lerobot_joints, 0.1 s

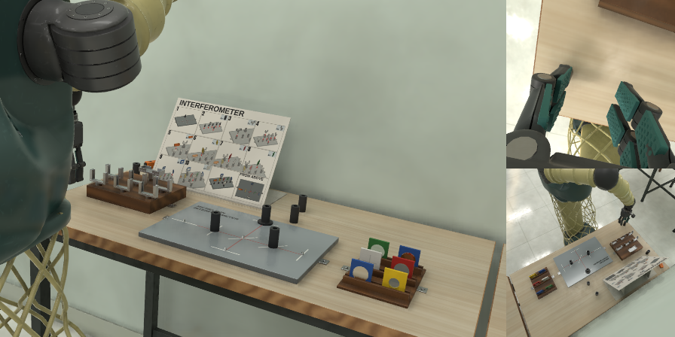R joints 114 -3 45 112 102 40 -70, 538 146 87, 0 -1 -100, -19 -98 1, 55. Torso joints 821. Base. Camera -799 -733 590, 93 24 -28, 27 -96 9
{"j1.pos": 113.7, "j2.pos": -3.4, "j3.pos": 44.7, "j4.pos": 111.6, "j5.pos": 101.7, "j6.pos": 40.4, "j7.pos": -69.8, "grip.pos": 49, "t1.pos": 820.8, "forward.pos": 0.0, "left.pos": 0.0, "turn_left.pos": 0.0}

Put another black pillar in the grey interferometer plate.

{"j1.pos": 112.3, "j2.pos": -5.6, "j3.pos": 46.7, "j4.pos": 108.7, "j5.pos": 102.9, "j6.pos": 42.2, "j7.pos": -79.2, "grip.pos": 49, "t1.pos": 819.6, "forward.pos": 0.0, "left.pos": 0.0, "turn_left.pos": 0.0}
